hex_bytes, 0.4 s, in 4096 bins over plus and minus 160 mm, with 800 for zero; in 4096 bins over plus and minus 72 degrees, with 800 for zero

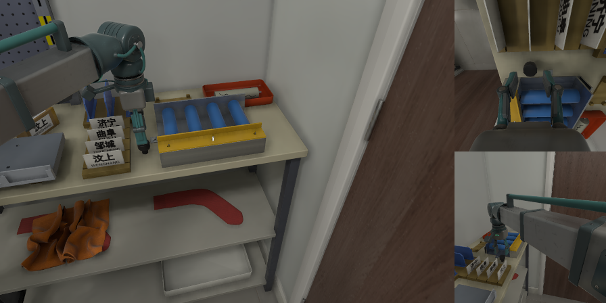R -211 459 613, 0 100 0, -24 0 97, 48. Base. Camera 522, 1 65 76, 100 -1 0

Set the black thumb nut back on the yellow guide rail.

80580283E8008008007FF800800800
